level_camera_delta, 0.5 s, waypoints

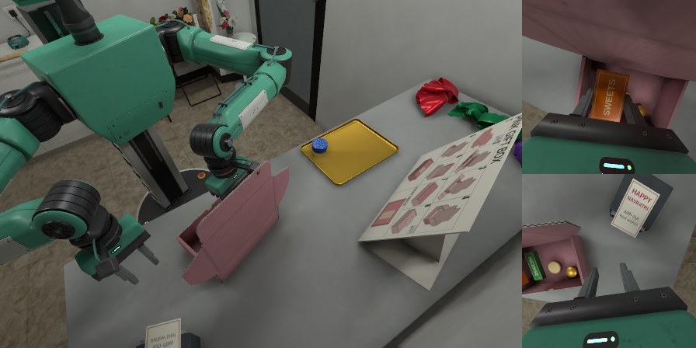R -300 514 184, 14 98 -11, -65 1 -76, 41. L -107 569 377, 17 98 -12, -61 1 -79, 54. Base. Camera 695, -7 77 63, 100 9 0

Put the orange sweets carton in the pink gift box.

R499501500 L426505411499504500494 B500500500
